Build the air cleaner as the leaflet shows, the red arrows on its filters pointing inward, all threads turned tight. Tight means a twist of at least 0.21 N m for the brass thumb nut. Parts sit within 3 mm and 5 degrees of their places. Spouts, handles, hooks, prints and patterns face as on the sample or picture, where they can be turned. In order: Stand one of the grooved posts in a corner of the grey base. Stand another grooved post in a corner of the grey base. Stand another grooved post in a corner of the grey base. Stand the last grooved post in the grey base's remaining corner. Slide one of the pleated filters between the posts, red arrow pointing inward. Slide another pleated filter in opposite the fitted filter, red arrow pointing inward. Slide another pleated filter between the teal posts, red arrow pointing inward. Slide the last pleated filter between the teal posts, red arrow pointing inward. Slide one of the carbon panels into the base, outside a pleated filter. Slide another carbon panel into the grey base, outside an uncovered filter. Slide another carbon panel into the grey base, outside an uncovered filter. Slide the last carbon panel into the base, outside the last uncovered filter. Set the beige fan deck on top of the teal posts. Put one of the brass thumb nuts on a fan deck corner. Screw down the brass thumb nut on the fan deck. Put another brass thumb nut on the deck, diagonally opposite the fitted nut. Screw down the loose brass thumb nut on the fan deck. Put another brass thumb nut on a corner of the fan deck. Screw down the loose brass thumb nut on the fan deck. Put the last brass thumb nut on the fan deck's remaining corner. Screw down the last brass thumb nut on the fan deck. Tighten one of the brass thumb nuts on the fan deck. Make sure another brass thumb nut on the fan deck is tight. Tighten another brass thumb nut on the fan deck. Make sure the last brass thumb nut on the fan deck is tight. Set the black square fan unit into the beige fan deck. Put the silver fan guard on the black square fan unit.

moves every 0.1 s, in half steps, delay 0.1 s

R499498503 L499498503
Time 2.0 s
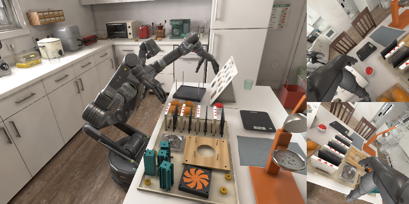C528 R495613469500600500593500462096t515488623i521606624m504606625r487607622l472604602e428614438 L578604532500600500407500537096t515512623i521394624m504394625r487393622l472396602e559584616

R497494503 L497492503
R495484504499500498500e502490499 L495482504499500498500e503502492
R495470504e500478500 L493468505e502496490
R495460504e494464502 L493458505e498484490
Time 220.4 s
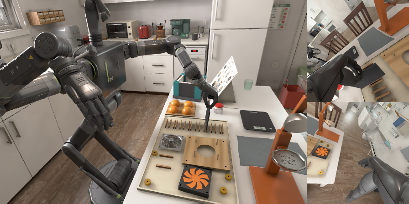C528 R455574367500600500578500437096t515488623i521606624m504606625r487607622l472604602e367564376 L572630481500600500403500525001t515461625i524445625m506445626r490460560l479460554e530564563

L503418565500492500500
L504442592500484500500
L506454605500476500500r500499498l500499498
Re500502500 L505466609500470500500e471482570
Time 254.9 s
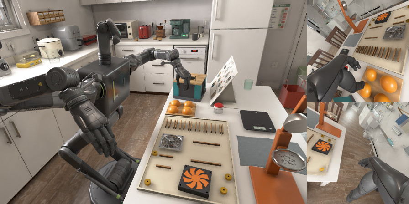C528 R454597368500600500578500437096t515488623i521606624m504606625r487607622l472604602e360569389 L540631529501600501442500581040t515481624i524426625m506426625r490460566l479461560e498601616

L467520389500524500500
L465520388500524502500
L462518390498524502500
L458520391498524500500
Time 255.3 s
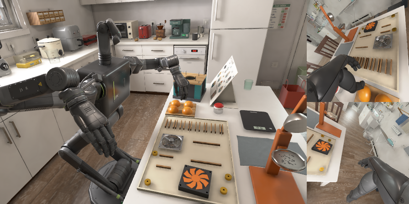C528 R454597368500600500578500437096t515488623i521606624m504606625r487607622l472604602e360569389 L533635506501600501456499590040t515481624i524426625m506426625r490460566l479461560e515614599

L456520393500524500500
L454520392500524500500
L453520394500522500500
L451520396500522500500
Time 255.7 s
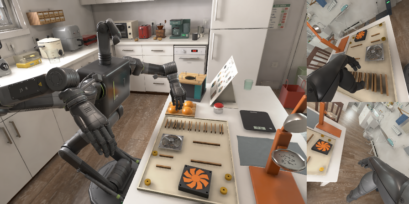C528 R454597367500600500577500437096t515488623i521606624m504606625r487607622l472604602e360569389 L523640482501600501474499597040t515481624i524426625m506426625r490460566l479461560e525622576

L449518398500524500500
L446518399498524502500
L444520401498522502500
L444520403498522502500
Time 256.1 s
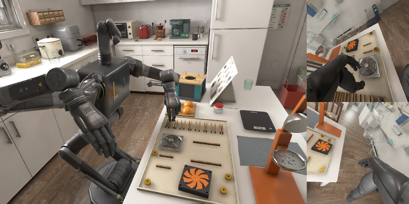C528 R454598367500600500577500437096t515488623i521606624m504606625r487607622l472604602e360569389 L513644463500600501488499599040t515481624i524426625m506426625r490460566l479461560e529626554

L442520403498520500500
L440524404498518500500
L439528406500514500500e482508404
L445536419500510500500e478510417
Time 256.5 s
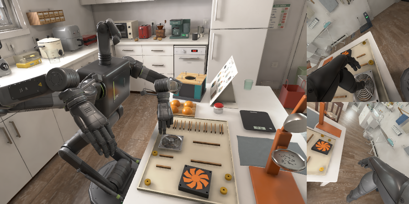C528 R455598367500600500578500437096t515488623i521606624m504606625r487607622l472604602e360569389 L501649443500600501502499600040t515481624i524426625m506426625r490460566l479461560e527629533

L453540433498506500500e475516435
L472544461e480522466
L489538484
L498524500
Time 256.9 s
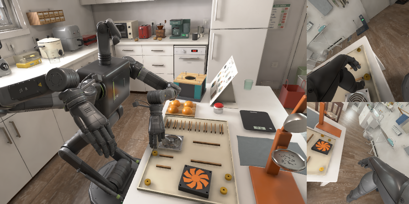C528 R454598367500600500578500437096t515488623i521606624m504606625r487607622l472604602e360569389 L493657431500600501506499600040t515481624i524426625m506426625r490460566l479461560e523632525

L502510502
L502500502
hold
hold
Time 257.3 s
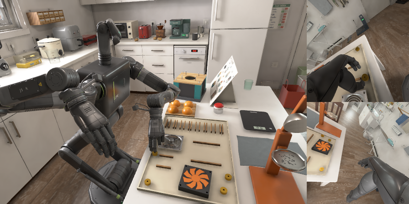C528 R454598367500600500578500437096t515488623i521606624m504606625r487607622l472604602e360569389 L492659431500600500506500600040t515481624i524426625m506426625r490460566l479461560e522633525

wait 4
L501498504
hold
hold
hold
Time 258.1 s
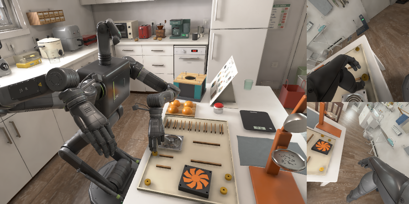C528 R454597367500600500578500437096t515488623i521606624m504606625r487607622l472604602e360569389 L493659431500600500506500600040t515481624i524426625m506426625r490460566l479461560e523633525

L504516503
L506534503
L506546503
L504546503
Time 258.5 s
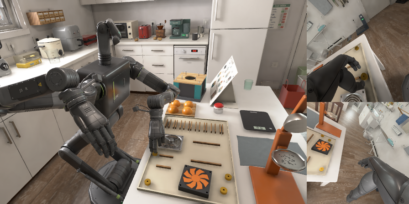C528 R454598367500600500578500437096t515488623i521606624m504606625r487607622l472604602e360569389 L493664431500600500505500600040t515481624i524426625m506426625r490460566l479461560e521635527

L502538500
L500530500
L500516502
hold
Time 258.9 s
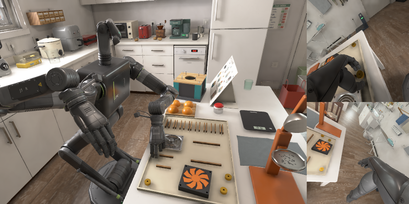C528 R454597367500600500578500437096t515488623i521606624m504606625r487607622l472604602e360569389 L493671431500600500506500600040t515481624i524426625m506426625r490460566l479461560e520638528

L502500502
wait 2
Lt500495500i500505500m500505500
hold
Lt500495500
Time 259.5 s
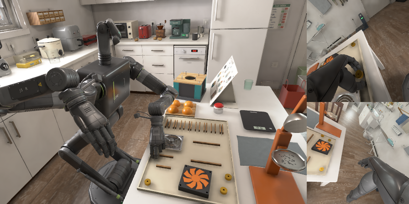C528 R454598367500600500578500437096t515488623i521606624m504606625r487607622l472604602e360569389 L493671431500600500506500600033t515478624i524429625m506430625r490460566l479461560e520638528

Lt500496500i500505500m500505500
Lt500496500i500505500
Lt500495500i500505500m500505500
Lt500495500i500505500m500505500
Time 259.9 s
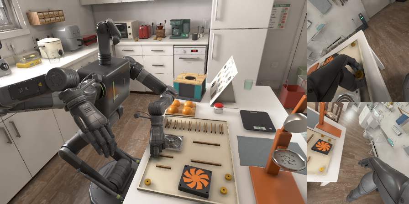C528 R454597367500600500578500437096t515488623i521606624m504606625r487607622l472604602e360569389 L493671431500600500506500600026t515475625i524434625m506434625r490460566l479461560e520638528

Lt500495500i500505500m500505500
Lt500497500i500505500m500502500
Lt500496499i500502499
Lt500490497i499503498m500503498r500500498l500500498
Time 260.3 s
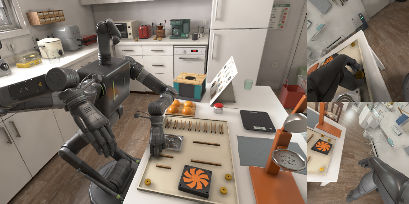C528 R454598367500600500578500437096t515488623i521606624m504606625r487607622l472604602e360569389 L493671431500600500506499600022t515474625i524437625m506437626r490460566l479461560e520638528

Lt501485496i499505498m500506497r500500497l501500497
L502486502t501483495i499507498m500507497r500500497
L502458500t501485496r500500497l501499497
L512432512498498500500r500500497
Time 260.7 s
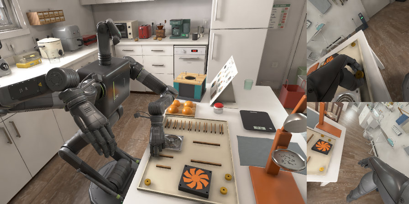C528 R455598367500600500578500437096t515488623i521606624m504606625r487607622l472604602e360569389 L493668431500600501505499600020t515472624i524437625m507437625r490460563l479461557e521637528

L531422534r500500497l500500498
L553430560500494500500r500500497l500500498
L566444576500488500500
L572458588500482502500r500499497l500499498
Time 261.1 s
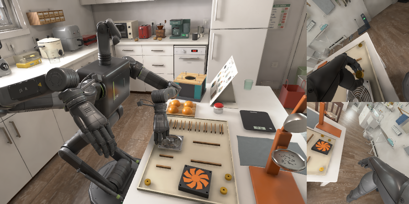C528 R454597367500600500578500437096t515488623i521606624m504606625r487607622l472604602e360569389 L502654442501600500501500600020t515472624i524437625m507437625r490460559l479460554e526631537

L571466592500478502500
L569470593502474500500
L568472597502472500500r499499498l500499498e505474598
L566472599500472500500
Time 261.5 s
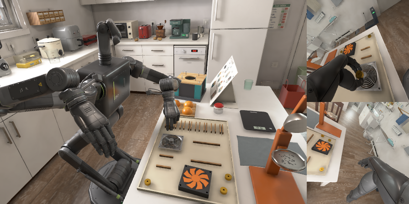C528 R455598367500600500578500437096t515488623i521606624m504606625r487607622l472604602e360569389 L518647463500600500481500598020t515472624i524437625m507437625r490458557l478459552e528627557

L562474600500472500500
L557476601502472500500r500498499
L555474603502470500500
L553474607500470500500
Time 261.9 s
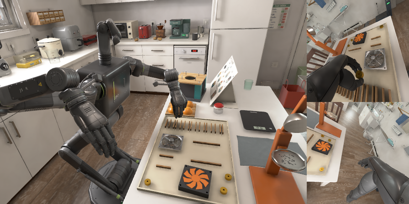C528 R455597367500600500578500437096t515488623i521606624m504606625r487607622l472604602e360569389 L529643481500600500464500593020t515472624i524437625m507437625r490457556l478458551e525622577

L548474608500470500500
L544474611500470500500
L540474610500468500500
L535474612502468500500
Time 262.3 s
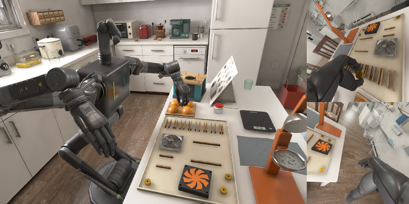C528 R454597368500600500578500437096t515488623i521606624m504606625r487607622l472604602e360569389 L537638503500600499444501583020t515472624i524437625m507437625r490457555l478458551e515615598

L533474613502468500500
L527474614500470500500
L523474616500470500500
L516474617500468500500
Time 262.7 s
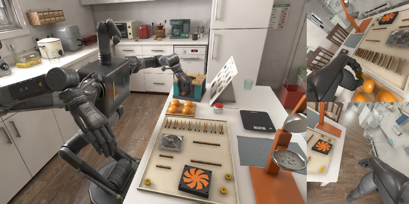C528 R454597368500600500578500437096t515488623i521606624m504606625r487607622l472604602e360569389 L543633526500600500428501569020t515472624i524437625m507437625r490457555l478458551e499602616

L512474616502468502500
L506474615502468500500
L504474616502468500500e384402535
L498474617500468500500e383412520
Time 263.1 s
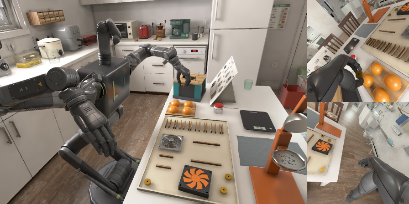C528 R454597368500600500578500437096t515488623i521606624m504606625r487607622l472604602e360569389 L544628550500600500414500551020t515472624i524437625m507437625r490457555l478458551e477582626

L494474617500468500500
L488476616500470500500
L484480615500474500500t502486496
L481488610502480500500
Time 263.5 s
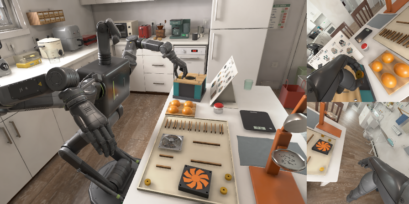C528 R454597368500600500578500437096t515488623i521606624m504606625r487607622l472604602e360569389 L542623574501600500405501532020t515472624i524437625m507437625r490457555l478458551e454569626

L480500602502486502500
L485514577502492502500
L492530543500496500500
L498530514
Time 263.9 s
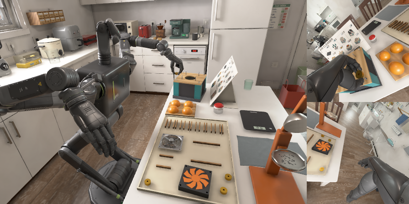C528 R454597368500600500578500437096t515488623i521606624m504606625r487607622l472604602e360569389 L538626590500600500403500525020t516472624i524437625m507437625r490457555l478458551e443566624

hold
hold
hold
L500500498
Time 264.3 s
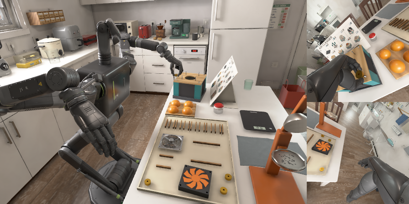C528 R454597368500600500578500437096t515488623i521606624m504606625r487607622l472604602e360569389 L538627590500600500403500525020t516472624i524437625m507437625r490457555l478458551e443566624

hold
L502504498
L503512496
L503518494
L503518496
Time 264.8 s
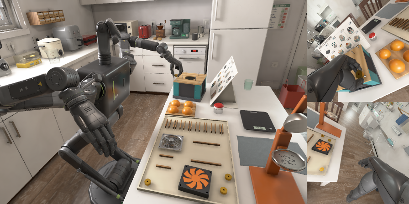C528 R454597368500600500578500437096t515488623i521606624m504606625r487607622l472604602e360569389 L538629590500600500403500525020t516472624i524437625m507437625r490457555l478458551e444566624

L502512498
L500506498
hold
hold
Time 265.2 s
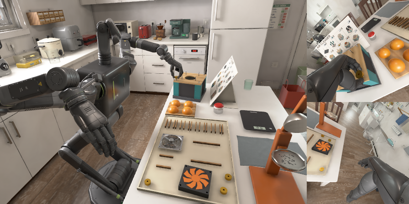C528 R454597368500600500578500437096t515488623i521606624m504606625r487607622l472604602e360569389 L538632590500600500403500525020t516472624i524437625m507437625r490457555l478458551e444566624

hold
hold
hold
hold
L502500498
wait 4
L504502499500500502500
L504506501
L502510500
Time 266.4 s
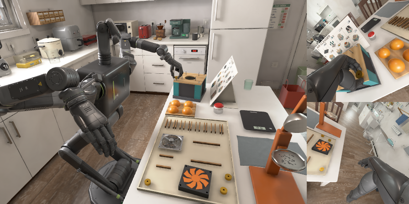C528 R454597368500600500578500437096t515488623i521606624m504606625r487607622l472604602e360569389 L538632590500600500403500525020t516472624i524437625m507437625r490457555l478458551e445566625

L500512498
L500512498
L502512498
L502508498
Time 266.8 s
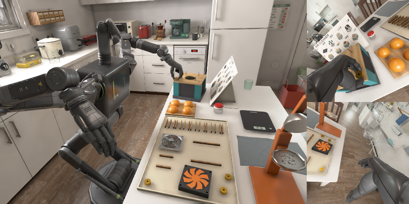C528 R454597368500600500578500437096t515488623i521606624m504606625r487607622l472604602e360569389 L538635590499600500403500525020t516472624i524437625m507437625r490457555l478458551e446566625

hold
L502498498
hold
hold
hold
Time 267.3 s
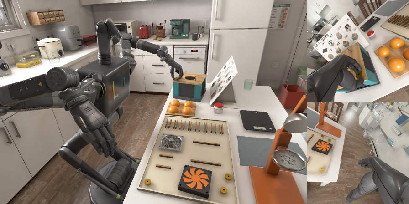C528 R454597368500600500578500437096t515488623i521606624m504606625r487607622l472604602e360569389 L538635590499600500403500525020t516473624i524437625m507438625r490457555l478458551e446566625

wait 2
L502500498500528500500
L502500500502556500500
L502500500500574500500
L500500498500582500500t500486497i498508498
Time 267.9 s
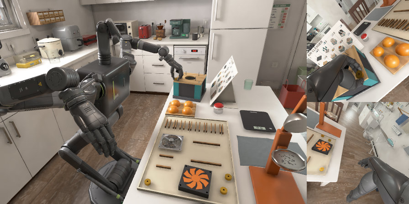C528 R454597368500600500578500437096t515488623i521606624m504606625r487607622l472604602e360569389 L538635590499600500419500559020t517472624i524437625m507438625r490457555l478458551e447572626

L500500498500578500500
L500500498500566500500t499490498i499506498m499504499
L500500498500542500500
L500500500500520500500t499489497
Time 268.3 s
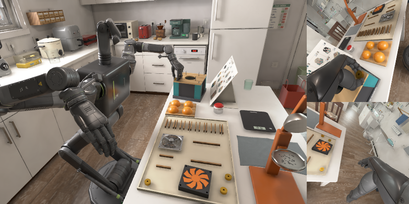C528 R455597368500600500577500437096t515488623i521606624m504606625r487607622l472604602e360569389 L538635590500600500447500585020t516473625i524437625m506438625r490457555l478458551e454580628

Lt499490498
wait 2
Lt500492498i499505499m500503499
Lt500498500i500501500m500501500
Lt500501500i500499500m500499500
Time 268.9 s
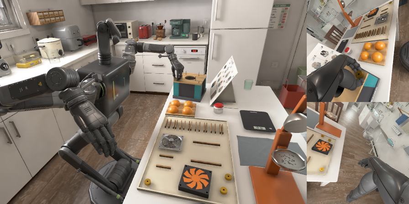C528 R454597368500600500577500437096t515488623i521606624m504606625r487607622l472604602e360569389 L538635590500600500449500586023t516474625i524435626m506436625r490457555l478458551e454580628

Lt500502500i500499500m500499500
Lt500502500i500498500m500498500
L502500498t500503500i500498500m500498500
Lt500504500i500496500m500494500r500501502l500501501
Lt500502500r500502504l500501504
Lr500503505l500501503
Lt499500500i500499500r500501506l501501505
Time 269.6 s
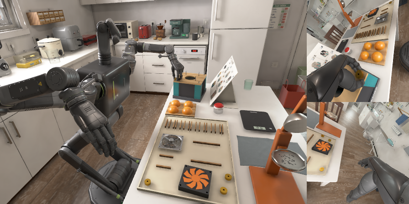C528 R454597368500600500578500437096t515488623i521606624m504606625r487607622l472604602e360569389 L538635590500600500449500586032t516477625i524430626m506430626r490459559l478460554e454580628

L507498497
L523496494m501500500r500500503l500500503
L539494486r500500502l500500502
L539494474r500500502l500500502
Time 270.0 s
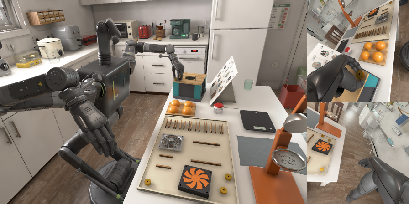C528 R454597368500600500578500437096t515488623i521606624m504606625r487607622l472604602e360569389 L542634589500600500449500586034t515479625i524430626m506429626r490459564l478460558e458581628

L527496464t500497499r500500502
L505498458
L485498461t503494499l501501501
L466498472t506494500
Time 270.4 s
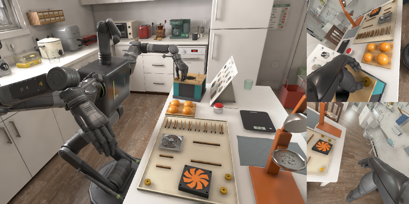C528 R455597368500600500578500437096t515488623i521606624m504606625r487607622l472604602e360569389 L545634582500600500449500586033t507477624i524430626m507429626r490459566l478461559e462582628

L457500489500500500500t510496500
L459500513t510502501
L472502532t507507502e465500500
L495502542t504509502
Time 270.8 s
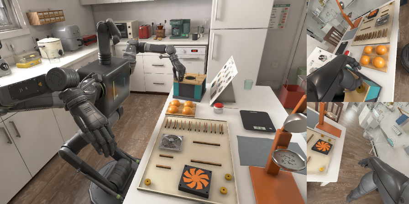C528 R454597368500600500577500437096t515488623i521606624m504606625r487607622l472604602e360569389 L538634582500600500450500586024t518469623i524430626m507429626r490459566l479461560e455580628

L517502540t500508501
L534500524
L540500503t496503500
L536500482t495500500
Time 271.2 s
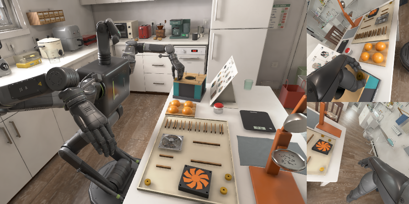C528 R454597368500600500578500437096t515488623i521606624m504606625r487607622l472604602e360569389 L542634589500600500449500586037t520482625i524430626m507430626r490459566l479461560e458582629

L526498466t495496500
L508498457t496493500
L487498457t500490499
L467498470t504489499
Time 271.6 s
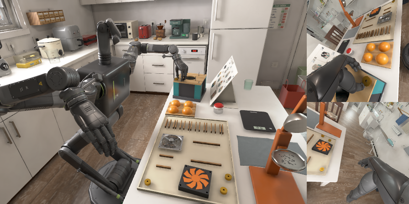C528 R455597368500600500578500437096t515488623i521606624m504606625r487607622l472604602e360569389 L545634583500600500450500586037t506482624i524430626m507429626r490459566l479461560e462582628

L456498486t510491500
L458500511t512498501
L471502529t510505502
L493502541t506509502
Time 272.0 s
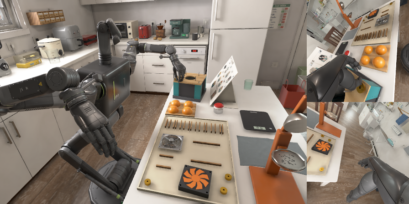C528 R454597367500600500577500437096t515488623i521606624m504606625r487607622l472604602e360569389 L538634582500600500450500587021t517466622i524430626m507429626r490459566l479461560e455580628

L515502541t501512502
L534502526t497512502
L543502508t494509501
L539500485t493503500
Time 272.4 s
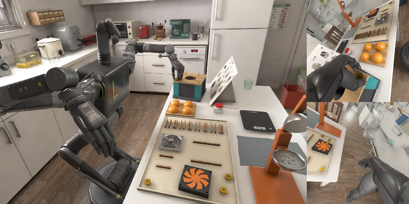C528 R454597368500600500578500437096t515488623i521606624m504606625r487607622l472604602e360569389 L542634589500600500449500586038t522483625i524430626m507430626r490459566l479461560e458581628

L528498466t492498499
L508498457t493494499
L485498459t497490499
L467498470t502489499
